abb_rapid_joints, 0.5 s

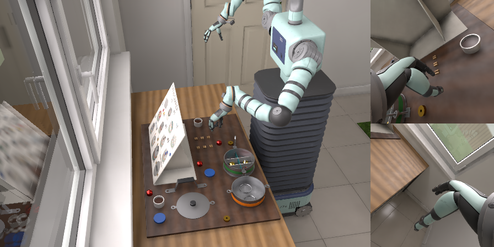R joints 18 138 -44 136 71 -13 62, 333 -418 1058, 0 0 -100, 100 0 0, 81, tips 13 -10 103, 18 89 104, 3 90 105. L joints 40 50 -57 114 56 -103 122, 446 199 862, -5 -5 -100, -92 -38 7, 21, tips 12 -16 104, 13 -62 106, 6 -36 62. Torso joints 303. Base. Camera 742 1562 1954, -8 -79 -61, -99 14 -4
T_ROB_R: MoveAbsJ [17.6,138.3,-44.1,135.7,71.5,-12.9,62.3], vmax, fine, tool0;
T_ROB_R: g_MoveTo 80.6;
T_ROB_R: Set_thumb [12.6,-10.3,103.3];
T_ROB_R: Set_index [17.8,89.0,104.3];
T_ROB_R: Set_middle [3.4,89.6,105.3];
T_ROB_L: MoveAbsJ [40.3,50.0,-57.4,114.0,55.9,-103.3,122.2], vmax, fine, tool0;
T_ROB_L: g_MoveTo 20.7;
T_ROB_L: Set_thumb [12.3,-15.9,104.2];
T_ROB_L: Set_index [12.9,-62.0,105.8];
T_ROB_L: Set_middle [5.7,-36.5,62.0];
Set_torso [303.4];
Set_base [0.0,0.0,0.0];

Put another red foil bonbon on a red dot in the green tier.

T_ROB_R: MoveAbsJ [17.4,138.4,-43.9,135.6,71.7,-12.9,62.2], vmax, fine, tool0;
T_ROB_L: MoveAbsJ [36.7,60.8,-55.6,114.6,54.0,-90.5,114.0], vmax, fine, tool0;
T_ROB_L: Set_thumb [12.5,-16.3,105.0];
T_ROB_L: Set_index [12.9,-62.1,105.8];
T_ROB_L: Set_middle [5.7,-36.5,62.2];
Set_base [0.0,0.2,0.0];
